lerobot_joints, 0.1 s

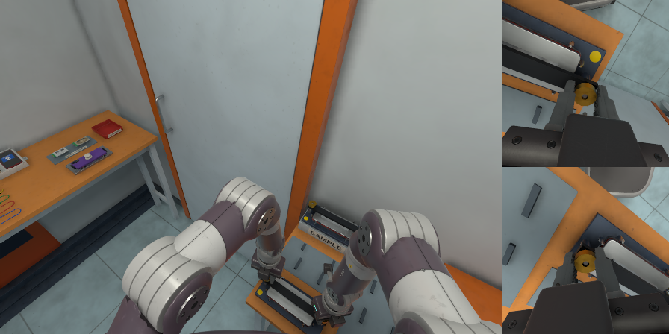R joints 4 1 90 89 145 0 18, 255 -204 68, -1 0 -100, -21 98 0, 27. L joints -36 46 33 86 1 14 -165, 366 -33 69, 0 0 -100, 33 94 0, 29. Torso joints 873. Base. Camera 25 2 899, 72 4 -69, 5 -100 0
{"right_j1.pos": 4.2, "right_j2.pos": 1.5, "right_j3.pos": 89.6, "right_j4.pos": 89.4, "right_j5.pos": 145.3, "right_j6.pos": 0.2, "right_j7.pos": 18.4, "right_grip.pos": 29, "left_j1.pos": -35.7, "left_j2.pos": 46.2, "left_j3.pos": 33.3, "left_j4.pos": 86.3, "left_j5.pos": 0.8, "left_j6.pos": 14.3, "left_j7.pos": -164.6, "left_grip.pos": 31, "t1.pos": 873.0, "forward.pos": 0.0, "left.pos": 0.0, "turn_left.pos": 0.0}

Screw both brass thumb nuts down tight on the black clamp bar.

{"right_j1.pos": 4.0, "right_j2.pos": 2.0, "right_j3.pos": 89.1, "right_j4.pos": 89.8, "right_j5.pos": 145.1, "right_j6.pos": 0.2, "right_j7.pos": 18.2, "right_grip.pos": 23, "left_j1.pos": -35.8, "left_j2.pos": 46.3, "left_j3.pos": 33.4, "left_j4.pos": 86.3, "left_j5.pos": -0.6, "left_j6.pos": 13.8, "left_j7.pos": -163.2, "left_grip.pos": 25, "t1.pos": 872.9, "forward.pos": 0.1, "left.pos": -0.1, "turn_left.pos": 0.0}
